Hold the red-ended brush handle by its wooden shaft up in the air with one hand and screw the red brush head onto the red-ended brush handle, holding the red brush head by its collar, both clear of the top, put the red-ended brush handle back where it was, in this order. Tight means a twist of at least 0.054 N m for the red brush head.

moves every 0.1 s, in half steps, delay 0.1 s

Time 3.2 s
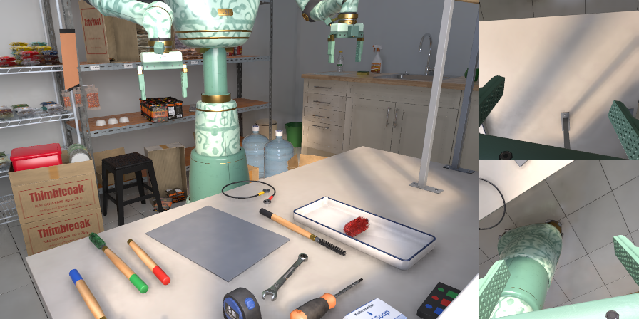C518 R445533516500600499408499461110e388454556 L597513589501600500592499540110e579464659

hold
B501499499
B504496498
B508491497
B512487495
B516483492
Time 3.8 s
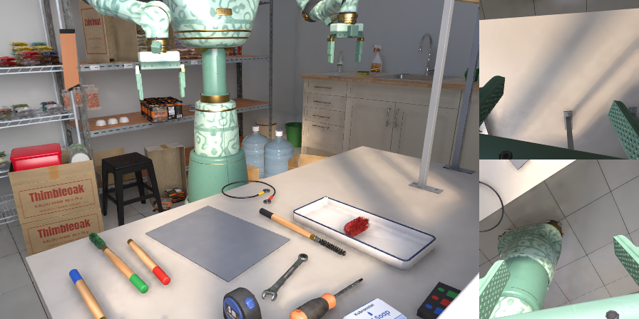C518 R443533513500600499408499461110e387454554 L595513586500600500592500539110e578464656

B520480490
B523476490
B525473489
R498500499 B528471487
B529470486
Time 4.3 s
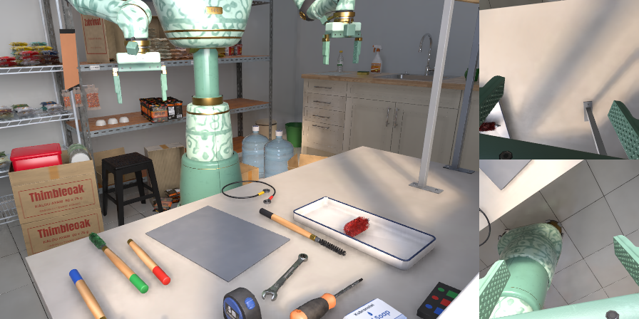C518 R431533499500600499406499465110e378454542 L586513565501600500594500535110e572464638

B530468486
B531468486
L499498502 B531468486
B530469486
B528470487
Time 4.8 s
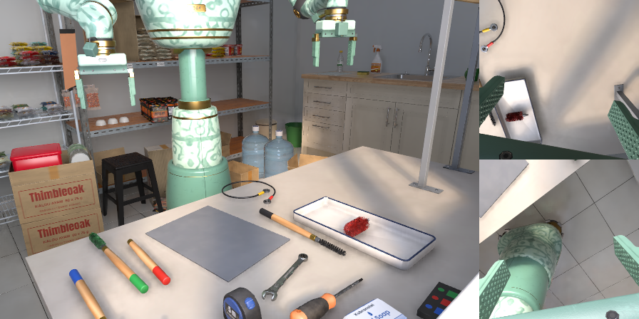C518 R412533477500600499404499471110e361454523 L571513534501600500596499530110e561463606

B526472488
B524474489
B522477490
B518481491
B514485493
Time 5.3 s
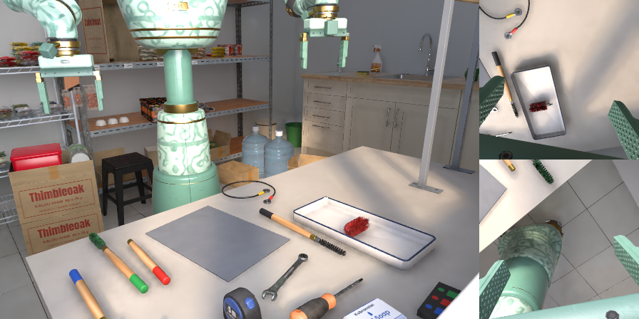C518 R399533464500600499403499474110e350454513 L560513515501600500597499526110e553463589

B511489495
B507493497
hold
hold
hold
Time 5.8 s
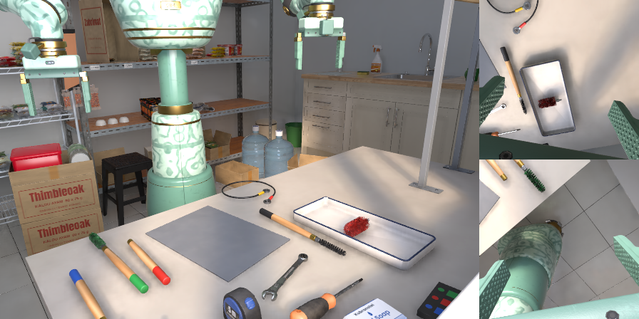C518 R395533460500600499403499476110e346454508 L557513509501600500597499525110e550463581

hold
hold
R501496498500500500460 L499496497500502500460
R516478496502496501460 L508486486500512500460
R533456492506490501460 L517472473500524500460
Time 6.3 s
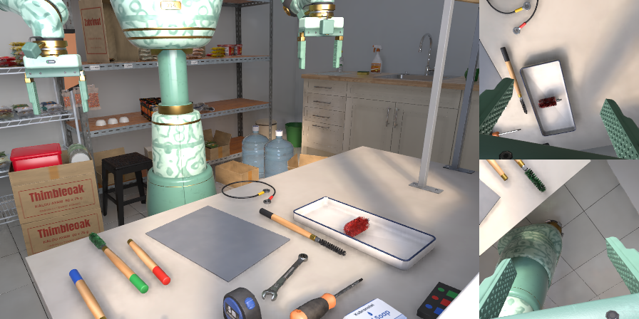C518 R395532460499600499403499475080e346454508 L557512508501600500597499523077e550463581

R548436487510486503480 L522458460500536500480
R558422481511484504500 L528450449500546500500
R563416480512482503500 L530446446500548500500
R562414482512482503500 L530444446500548500500
R561412483511482504500 L528444447500548500500e508474437
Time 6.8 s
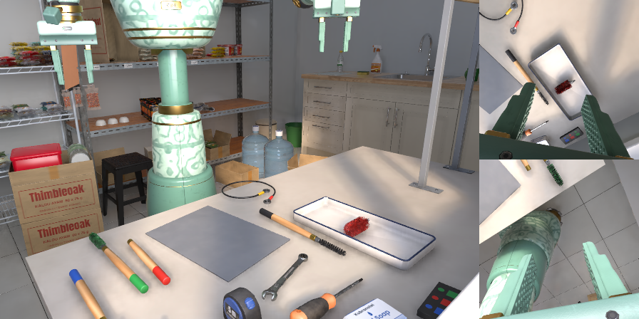C518 R410513456497600508408500462050e354450498 L564500496500600500599500485050e555458569

R561412483510482506500 L528444447500548500500e503474437
R561414481510482506500 L528444447500548500500e503470437
R561414481511482504500 L530444446500548500500e503466437
R561414481511484504500 L530444446500548500500e499464436
R560418482510484506500 L527446448498546499500
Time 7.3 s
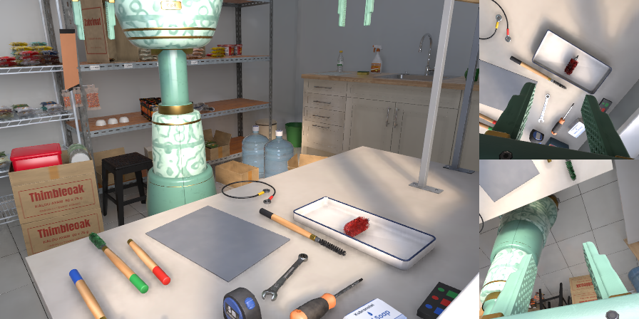C518 R427490451490598516416500447050e370439484 L572485481500600501582501442050e557449551

R548432487508486507500 L523456458498538499500
R534450490504490505500 L516468470498526499500
R516474496 L507482485498514499500
hold
hold
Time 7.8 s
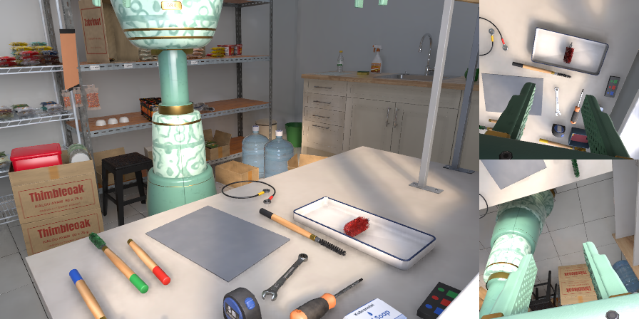C518 R436476448484597520421500439050e384427476 L577477473500600500564500423050e556441539

R499498502
hold
R500500500 L502500501
R499504502 L502502501
R499510502e499500497 L499508502e503504502
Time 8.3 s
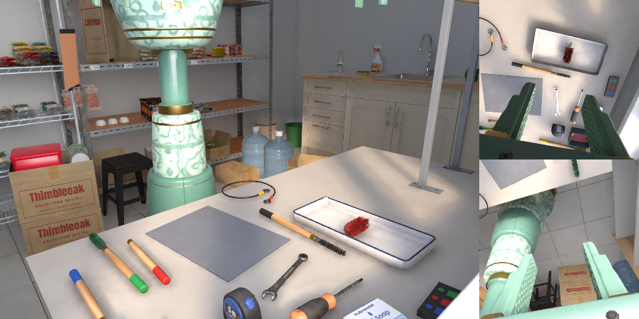C518 R436476448484597520421500439050e384427476 L577477473500600500564500423050e556442539

R499516502e499500495 L497516501e510510503
R500520500e497508493 L499522502e511516504
R500526500e499516495 L502526501e510522503
R500534500e498522496 L502532501e508526502
R500538500e499526497 L499540502e507532504
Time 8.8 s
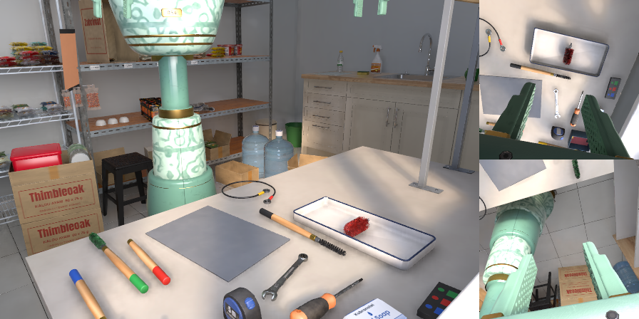C518 R436482448484597520421500439050e383429475 L577483473500600500564500423050e558445540

R497544501e499530497 L499546502e507534504
R499546502e499534497 L499546502e505534503
R499542502e501534498 L500542500e505534503
R500538500e499532497 L500538500e504534500
R500536500e499530497 L499536502e504534500
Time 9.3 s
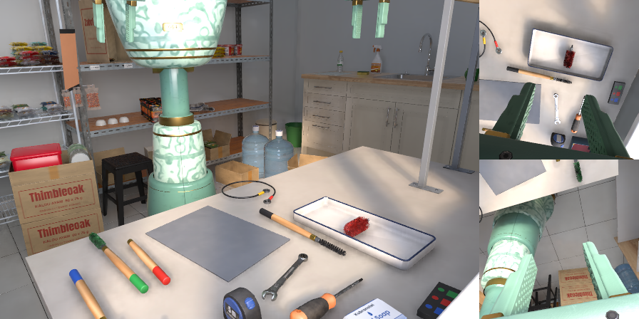C518 R436495448484597520421500439050e383439475 L576496473500600500564500423050e559456541

R499534502e499530497 L499534502e506532501
R499532502e499530497 L501532503e506532501
R499536502503500499500e499532497 L502534501e504534500
R499538502e499534497 L500536500e504534500
R500536500500500500500e499534497 L498536499e504534500
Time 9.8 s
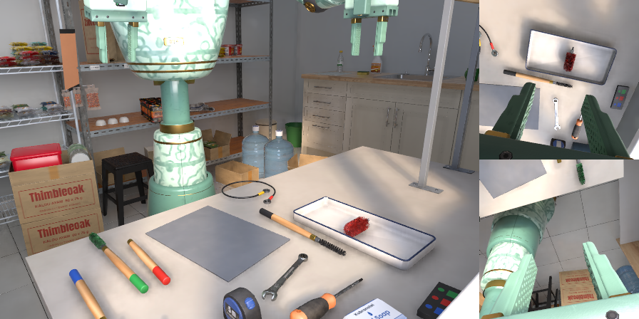C518 R436504448484597521421500439050e383446474 L577505473500600500564500423050e560463542

R500534500e498532496 L500536500e504534500
R499540502e499534497 L499540502e504536500
R499538502e498534496 L499536502e504536500
R500538500e498536496 L499538502e504538500
R500538500e498536496 L502540501e504538500
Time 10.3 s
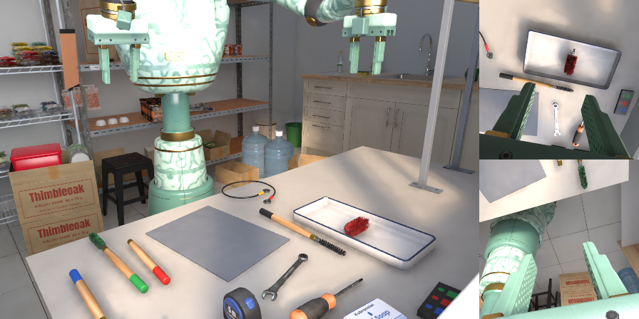C518 R436515448484597521421500439050e382455473 L576515473500600500564500423050e562473542

R499540502e498536496 L500540500e504536500
R499536502e498534496 L499534502e507534500
R500538500e499536495 L499538502e506536501
R500540500e500538496 L499542502e504538500
R500536500e499534495 L500538500e504536500
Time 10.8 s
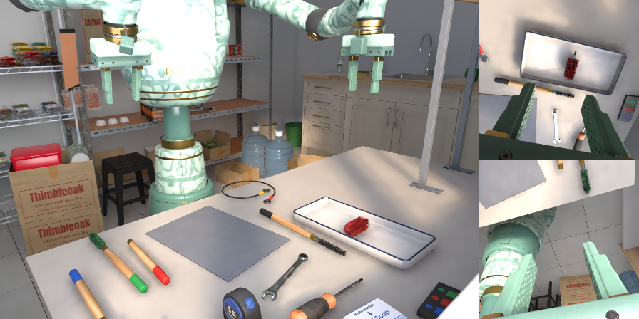C518 R436526448484597521421500439050e382465472 L576526473500600500564500423050e563483543

R499536502e499534495 L500536500e507534500
R499538502e497536493 L499536502e507536500
R500538500e497536493 L499536502e507538500
R500540500e499538495 L500540500e507538500
R499542502e497538493 L500542500e505538499
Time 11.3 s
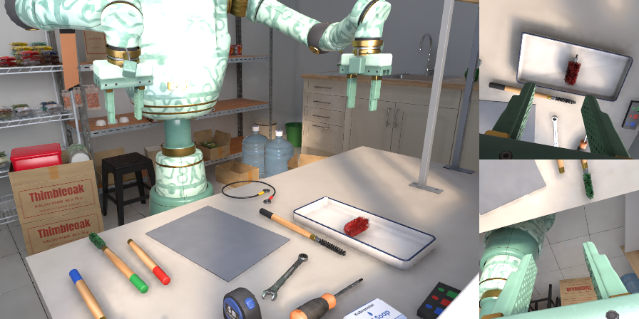C518 R436536448484597521421500439050e381475471 L576537473500600500564500423050e565493543

R499540502e497536493 L499540502502500501500e507536500
R499540502e498538492 L499540502e507538500
R500542500e498538492 L502542501e508540502
R500542500e498540492 L502542501e508540502
R500538500e498538492 L499538502e508538502
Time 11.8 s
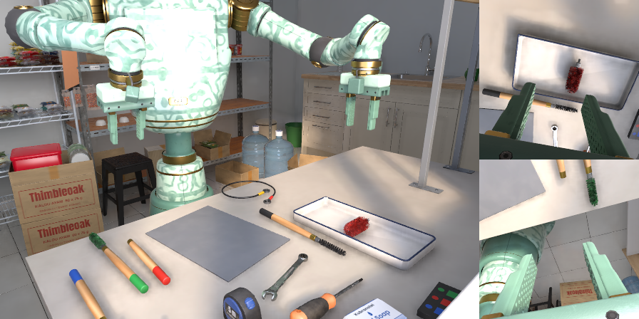C518 R436548448484597521421500439050e380485469 L577548473500600501564501423050e567504543

R499536502e498536492 L497538501e508536502
R499538502e498534492 L500538500e509536501
R499542502e498536492 L502540501e509536501
R500538500e496536491 L500538500e510536503
R500536500e497536489 L499536502e511536502
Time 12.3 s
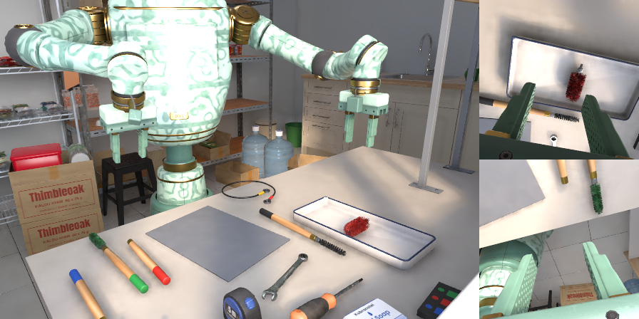C518 R436559448484597521421500439050e379495466 L577559473500600501564501423050e569514543

R499538502e497536489 L499538502e511536502
R499540502e497536489 L500540500e511536502
R499540502e497536489 L500542500e511536502
R499540502e497534489 L499540502e512534503
R499534502e498530487 L499532502e512530503
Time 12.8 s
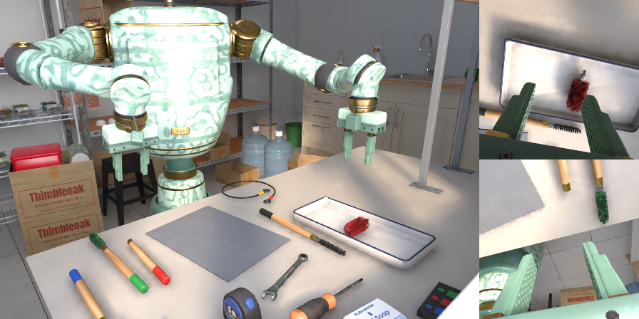C518 R436570448484597521421500439050e378505464 L577571473500600501564501423050e572524544

R498526499e497526486 L499526502e513528501
R500520500e497520489 L499520502e512522503
R500514500e500512493 L500516500e508512502
R499508502e502502497 L502506501498500499500e505502503
Le503498502
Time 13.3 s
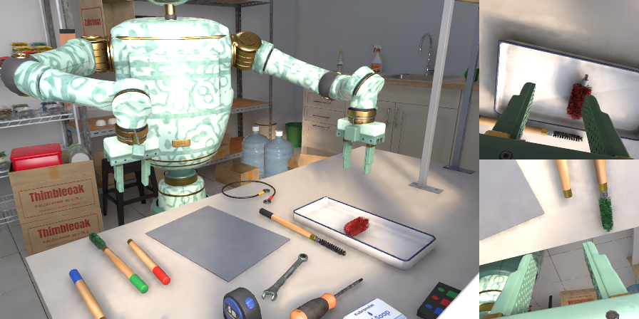C518 R436576448484597520421500439050e377511461 L577576472500600500564500423050e575530544

hold
hold
R505514480 L505516480
R512532456 L512532456
R517554440 L516552439
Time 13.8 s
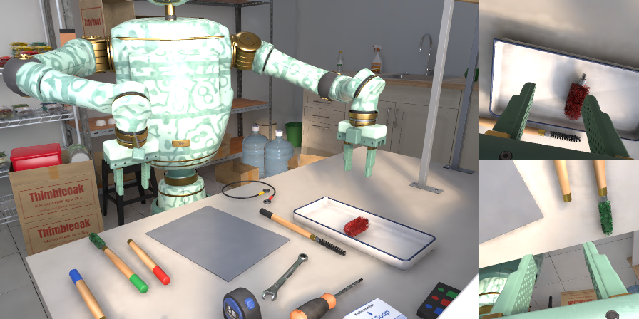C518 R437578445484597521421500439050e378512460 L577579470500600500564500423050e574530543

R518566439 L517566438
R511564462 L509564461
R504554486 L503552488
R498530499 L500530500
R499510502
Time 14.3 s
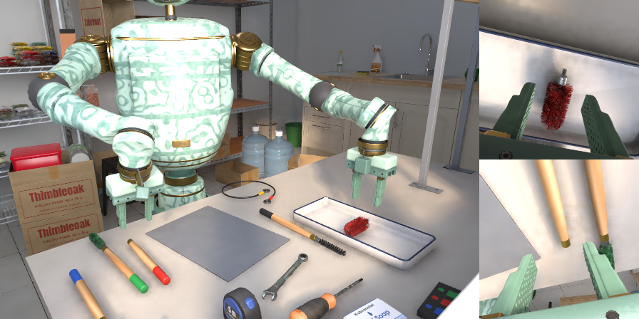C518 R440593435484596522421501439050e390522462 L580594460499600501564501423050e565537530

hold
hold
R499518497500498500486 L507514504500498500480
R500538493 L515530507
R500552493 L513544506
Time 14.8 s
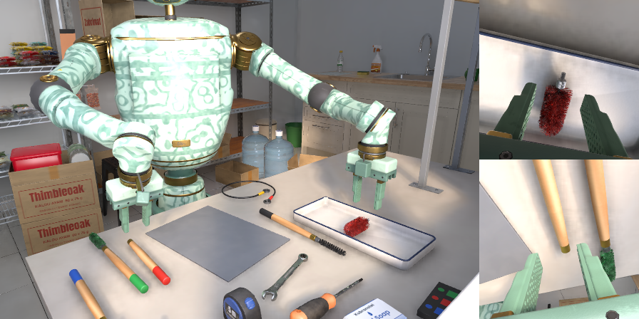C518 R440597434484596521421500438036e390523462 L581596460500600500565500424033e565537530

R499554495 L510548503
R498548499497498501500 L503542502
R500534500 L501528503
R500518500498500499500 L499514502
hold
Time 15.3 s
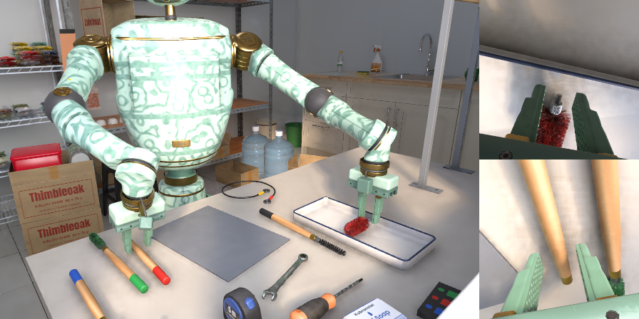C518 R439609433483596521422500438036e396531465 L583607461499600501565501424030e562541529

hold
hold
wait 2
R499504502500500500497 L495506497500500500496
R499508502500500500497 L490510494
R500508500 L490506494
